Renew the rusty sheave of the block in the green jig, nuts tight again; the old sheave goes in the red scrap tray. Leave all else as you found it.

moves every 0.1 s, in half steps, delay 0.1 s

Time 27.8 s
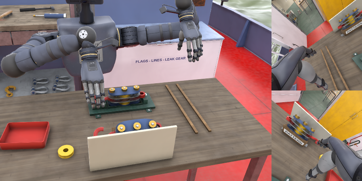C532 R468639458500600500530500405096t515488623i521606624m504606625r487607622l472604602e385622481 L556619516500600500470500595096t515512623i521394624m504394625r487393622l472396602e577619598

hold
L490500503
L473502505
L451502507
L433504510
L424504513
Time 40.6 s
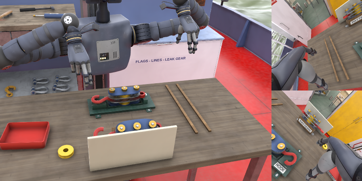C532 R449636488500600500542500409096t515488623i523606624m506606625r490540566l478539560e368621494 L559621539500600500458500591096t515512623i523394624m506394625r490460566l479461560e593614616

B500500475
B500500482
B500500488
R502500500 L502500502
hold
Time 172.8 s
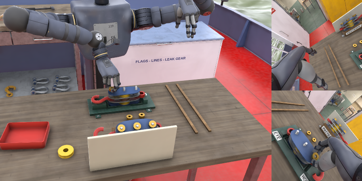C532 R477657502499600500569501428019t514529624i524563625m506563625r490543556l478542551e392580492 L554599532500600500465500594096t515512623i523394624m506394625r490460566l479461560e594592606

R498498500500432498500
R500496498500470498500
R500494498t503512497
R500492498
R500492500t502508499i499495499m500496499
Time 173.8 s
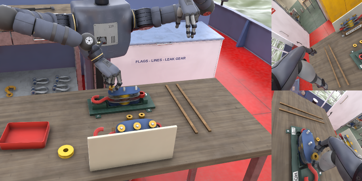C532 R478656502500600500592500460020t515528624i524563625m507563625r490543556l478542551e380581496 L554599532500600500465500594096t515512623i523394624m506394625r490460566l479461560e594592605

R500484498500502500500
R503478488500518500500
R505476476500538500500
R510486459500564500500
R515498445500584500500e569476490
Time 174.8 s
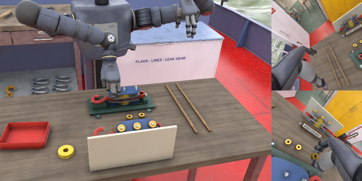C532 R482654483500600501510501401019t515529624i524563625m506562625r490543556l478542551e403575493 L554599532500600500465500594096t515512623i523394624m506394625r490460566l479461560e594592605

R508552464500596502500e603534494
R508552468500592502500e590544495
R508552472498584500500
R505556482498554500500
R500558492500522500500
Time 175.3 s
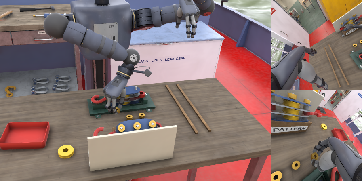C532 R485668475500600500434500425019t515529624i524563625m505562625r490543556l478542551e427585491 L555599532500600500465500594096t515512623i523394624m506394625r490460566l479461560e594592605

R498548498500506500500
R498536502
R500518502
R500506500
hold
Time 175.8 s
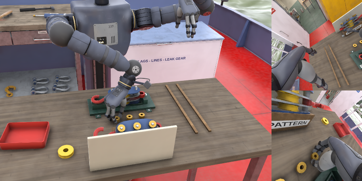C532 R484678474500600500430500429019t515529624i524563625m505562625r490543556l478542551e432592490 L554599532500600500465500594096t515512623i523394624m506394625r490460566l479461560e594592605

hold
Rt501507498i499496499m500498499 Lt500492501i501511501m500508500
Rt500501500i500500501m500499500 Lt500488501i501513501m500512500
Rt500498500i500502500m500502500 Lt500492501i500506500m500512500
Rt500497500i500503500m500503500 Lt500495500i500503500m500505500
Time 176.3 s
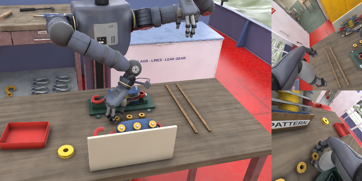C532 R484678474500600500430500428020t515528624i525564626m505562625r490543556l478542551e432592490 L554599532500600500465500594083t515503624i524406625m506403625r490460566l479461560e594592605

Rt500496500i500504499m500504500 Lt500495501i500503500
Rt500494500i500507500m500508500r500499502l500499501 Lt500481501i499510501m500507500r500500498l500499498
Rr501497503l501497503 Lt500493501i500503501m500504500r500500499l500499500
Ri499504500r500498506l500499504 Lt501484499i499508500m500510499r500500497l501499498
Rm501502501r500499504l500499503 Lt500509499i500496499m500497500r500500501l501500501
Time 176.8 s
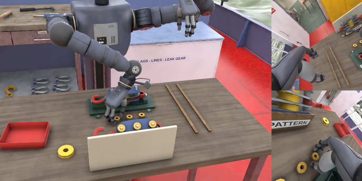C532 R484678474500600500430500428035t514522624i524571626m506571625r490541558l478540553e432592490 L554599532500600500465500594064t515490626i523412626m506411625r490460565l478461559e594592605

Rl501499506
Rr500500502
Rr500500502
Rr500500502
Rr500500502
Rr500500502 L492506498
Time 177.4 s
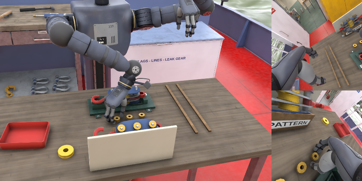C532 R484678474500600500430500428037t514521624i524572625m506572626r490540564l479539559e432592490 L554599532500600500465500594075t515498625i523408625m506408625r490460566l479461560e594592605

Rr500500502 L477520491
R500490500 L457536481500502500500
R500474500 L439550474
R500458500 L428558470498504500500
R498450500 L422562469498504500500
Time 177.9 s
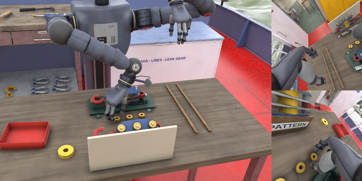C532 R485674474500600500430500428037t514521624i524572625m506572626r490540566l479539559e431591490 L544608528500600500466500594075t515498625i523408625m506408625r490460566l479461560e593591600

R490452499500496500500 L422562469e486486433
R474466496500488500500 L424562468500504500500e480486427
R450474493500478500500 L424562468e477492421
R424474490500468500500 L424562470498504500500e471496418
R407470487500460500500 L422562469
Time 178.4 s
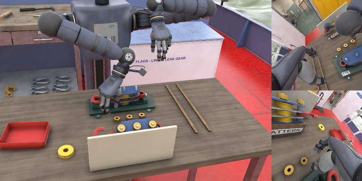C532 R477664473500600500439500421037t514521624i524572625m506572626r490540566l479539559e422583491 L524625519500600499469501595075t515498625i523408625m506408625r490460566l479461560e589588581

R399466486500458500500 L422562469500502500500
R397466486500456500500 L424562470500504500500
R399466486502456500500e349488539 L426562468498504500500
R403468486502458500500e345514547 L426562470
R405468488500458500500e345542555 L428560472498502500500
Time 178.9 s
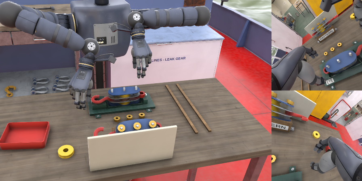C532 R451655469500600500475500403037t514521624i524572625m506572626r490540566l479539559e385577495 L503641510501600499472501596075t515498625i523408625m506408625r490460566l479461560e577590557

R414474489498464500500e368548558 L437550474498504500500
R436480490500474500500e407542549 L453536481
R464488496500484502500e448532529 L475522491
R488494499 L494510496500500502500
hold
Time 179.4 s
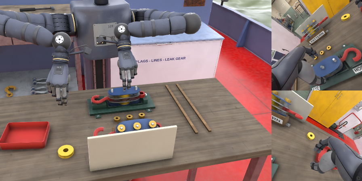C532 R433650467500600500500500400037t514521624i524572625m506572626r490540566l479539559e355587508 L490652506501600498474502596075t515498625i523408625m506408625r490460566l479461560e564595543

hold
R500500500500500500500
L498510500
L500532498500502500500
L502546498
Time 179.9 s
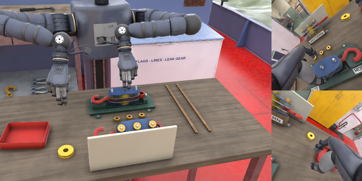C532 R434650467500600500500500400037t514521624i524572625m506572626r490540566l479539559e355588508 L491653505500600498474502597075t515498625i523408625m506408625r490460566l479461560e564596543

L502544498500502500500
L500532498e496514496
L498516500
hold
hold
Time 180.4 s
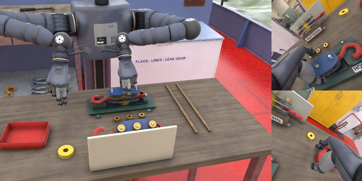C532 R434650467500600500500500400037t514521624i524572625m506572626r490540566l479539559e355588508 L491662505500600498475502597075t515498625i523408625m506408625r490460566l479461560e564601541

hold
Lt500496500i500506500m500505500
hold
Lt500496500i500506500m500505500
Lt500496500i500506500m500505500
Lt500496500i500506500m500505500
Lt500496500i500505500m500505500
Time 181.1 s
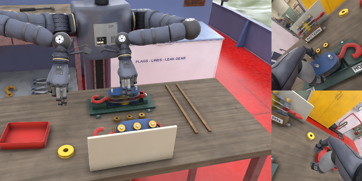C532 R434650467500600500500500400037t514521624i524572625m506572626r490540566l479539559e355588508 L491662505500600498475502597064t515494625i523416625m506414625r490460566l479461560e564601541

Lt500496500i501500500m500505500
Lt500496500i500499500m500505500
Li500502500m500502500
Lt500489499i499507500m500505499r500500498l500500498
Lt501481498i499510499m500509498r500500497
Lt501480497i499510499m500510497l500500497
Lt501479497i499512499m500512497r500500497
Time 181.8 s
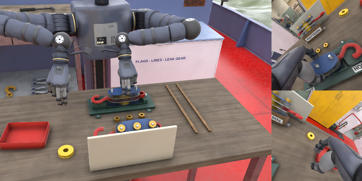C532 R434650467500600500500500400037t514521624i524572625m506572626r490540566l479539559e355588508 L491662505500600498475502597055t515489624i523419625m506419625r490460564l479461558e564601541

L500496500r500500497l501499498
Lr500500497l501499498
L500494500r500500497l501499498
L500492500l500500498
Lr500499497l500500498
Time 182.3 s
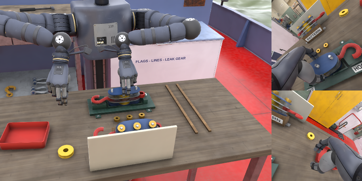C532 R434650467500600500500500400037t514521624i524572625m506572626r490540566l479539559e355588508 L491661505500600498475502597055t515489624i523420625m506419625r490460560l479460554e564601542

hold
Ll500499498
hold
Rt501502500i500499500m500498499 L500492502r499499499
Rt501507499i500497499m500496498r500500499l500501499 L500478502
Rt501502500i500499500m500498500r500499500l500501500 L500466500
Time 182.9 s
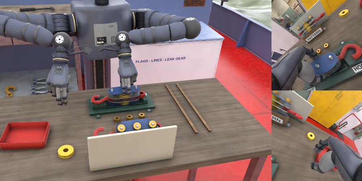C532 R434650467500600500500500400035t515522624i524572625m506571625r490540566l479539559e355588508 L491660505500600498475502597055t515489624i523420626m506419625r490458557l479459552e564600542

Rt500499500m500501500r500500501 L500462500r500499499l500499499
R510500509500498500500m500502501r500500501l500500501 L508464500
R525500521500496500500 L522470503
R548502539500492500500 L546478505
R569502554500488500500 L574488506e559496559
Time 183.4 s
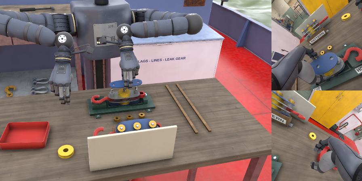C532 R437650470500600500502500400034t515522624i524571625m507571625r490540566l479539560e357587507 L494651505500600498475502597055t515489624i523420626m506419625r490457556l478458551e566596544

R583502563500486500500 L592496507e572500578
R586502567500486500500 L598500508
R584504569502486500500e594464467 L598498508
R582504567502486500500 L598498508
R582504567500486500500 L596500508
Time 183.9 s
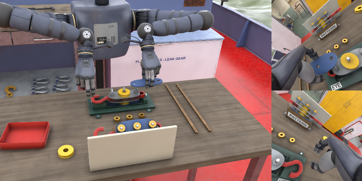C532 R459651487500600500514500401035t515522624i524571625m507571625r490540566l479539560e376579498 L518650507500600498475502597055t515489624i523420626m506419625r490457556l478458551e584598565

R580504565500486500500 L596504508
R569504556500488498500 L594512507
R550504541500492498500 L592522507e525520586
R529504524500496500500 L584534507e518520575
R512502509 L578542505
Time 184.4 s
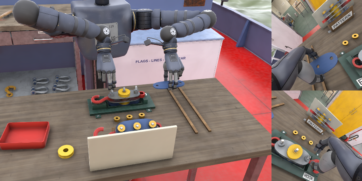C532 R477652501500600499524499403035t515522624i524571625m507571625r490540566l479539560e401575494 L544654509500600498475502597055t515489624i523420626m506419625r490457556l478458551e594604589

L572552504
L568556504
L554558505
L532562504
L512556501
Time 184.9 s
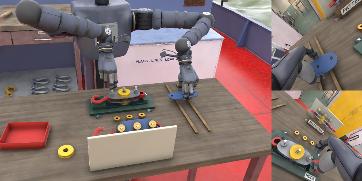C532 R477652501500600500524500403035t515522624i524571625m507571625r490540566l479539560e403574493 L561669510500600498475502597055t515489624i523420626m506419625r490457556l478458551e596610603

L502540500
L498522500
hold
hold
hold
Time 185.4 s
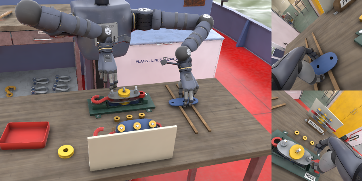C532 R477652501500600500524500403035t515522624i524571625m507571625r490540566l479539560e403574493 L562677510500600498475502597055t515489624i523420626m506419625r490457556l478458551e596613603

L498498500500502500500
R500502500 L498500500t501484499i500508499m500508499
R500512500 Lt500495500i500503500m500503500
R500526500 Lt500501500i500499500m500499500
R500538500 Lt500502500i500498500m500498500
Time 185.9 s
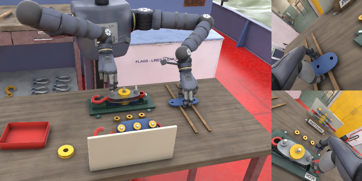C532 R477654501500600500524500403035t515522624i524571625m507571625r490540566l479539560e404575493 L561677510500600498476502597056t515490625i524419626m506419626r490457556l478458551e596613603

R500542500 Lt500503500i500496500m500497500
R500536500e513518491 Lt500503500i500496500m500496500
R500526500e508508494 L500496500t500505500i500493500m500493500r500500503l500502503
R500514500 L500480500t500503500r500501504l500501503
L500460502r500502507l501502505e502484504
